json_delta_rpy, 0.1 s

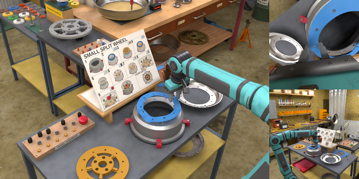R 499 44 111, 14 -6 -99, -5 100 -6, 33. Base. Camera -378 736 986, 70 -38 -60, -46 -89 2

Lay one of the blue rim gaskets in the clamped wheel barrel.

{"arm": {"position": {"x": 0.1, "y": -0.1, "z": -1.0}, "rotation": {"roll": 0.2, "pitch": 0.0, "yaw": 0.0}, "grip": 0.28}}
